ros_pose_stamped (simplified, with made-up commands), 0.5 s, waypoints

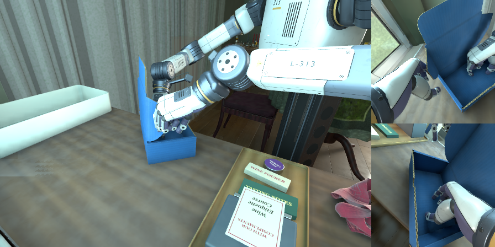R 524 -20 747, -12 6 -99, 52 85 -1, 26, tips 15 19 125, 15 76 125, 7 44 74, -10 40 66, -21 39 60. L 544 153 856, 7 -30 -95, -97 20 -14, 20, tips 15 -23 124, 14 -72 126, 6 -43 75, -10 -40 66, -21 -39 60. Camera 632 576 1099, -26 -84 -47, -96 29 2
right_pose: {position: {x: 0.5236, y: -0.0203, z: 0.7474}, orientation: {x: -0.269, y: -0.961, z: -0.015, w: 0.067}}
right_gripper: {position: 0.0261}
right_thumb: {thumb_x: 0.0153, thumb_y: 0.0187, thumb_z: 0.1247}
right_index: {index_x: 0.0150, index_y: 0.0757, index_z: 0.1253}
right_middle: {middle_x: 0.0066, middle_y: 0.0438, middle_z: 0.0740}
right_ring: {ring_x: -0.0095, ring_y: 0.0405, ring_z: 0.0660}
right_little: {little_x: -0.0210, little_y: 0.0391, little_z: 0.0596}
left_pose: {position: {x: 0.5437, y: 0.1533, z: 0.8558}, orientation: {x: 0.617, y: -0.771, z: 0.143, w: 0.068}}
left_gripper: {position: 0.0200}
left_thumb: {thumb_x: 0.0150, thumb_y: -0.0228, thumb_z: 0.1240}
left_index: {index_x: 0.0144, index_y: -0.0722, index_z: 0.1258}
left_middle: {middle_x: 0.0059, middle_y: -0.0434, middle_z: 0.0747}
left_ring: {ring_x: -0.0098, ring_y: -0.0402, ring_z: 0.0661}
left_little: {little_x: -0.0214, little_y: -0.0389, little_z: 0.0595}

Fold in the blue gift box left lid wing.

right_pose: {position: {x: 0.5222, y: -0.0222, z: 0.7295}, orientation: {x: -0.265, y: -0.961, z: -0.018, w: 0.071}}
right_gripper: {position: 0.0111}
right_thumb: {thumb_x: 0.0104, thumb_y: 0.0266, thumb_z: 0.1238}
right_index: {index_x: 0.0159, index_y: 0.0759, index_z: 0.1262}
right_middle: {middle_x: 0.0066, middle_y: 0.0439, middle_z: 0.0741}
right_ring: {ring_x: -0.0096, ring_y: 0.0405, ring_z: 0.0662}
right_little: {little_x: -0.0210, little_y: 0.0387, little_z: 0.0597}
left_pose: {position: {x: 0.5417, y: 0.1105, z: 0.8454}, orientation: {x: 0.574, y: -0.772, z: 0.267, w: -0.057}}
left_gripper: {position: 0.0189}
left_thumb: {thumb_x: 0.0148, thumb_y: -0.0229, thumb_z: 0.1240}
left_index: {index_x: 0.0154, index_y: -0.0700, index_z: 0.1247}
left_middle: {middle_x: 0.0056, middle_y: -0.0435, middle_z: 0.0750}
left_ring: {ring_x: -0.0098, ring_y: -0.0403, ring_z: 0.0655}
left_little: {little_x: -0.0212, little_y: -0.0390, little_z: 0.0596}
